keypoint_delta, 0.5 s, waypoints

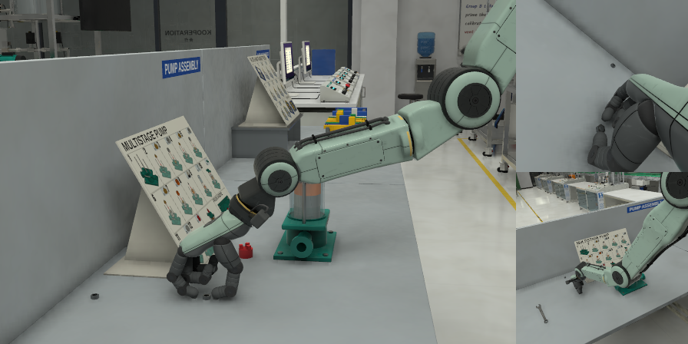R -98 449 1095, -1 100 0, -98 -1 18, 11, tips 22 35 129, 23 78 130, 8 52 90, -13 49 80. Base. Camera 448, 0 20 98, 100 1 0

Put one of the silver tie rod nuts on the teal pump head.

R500502500494499501506500499t500504500i501495500m500500500r500500500 B500500500
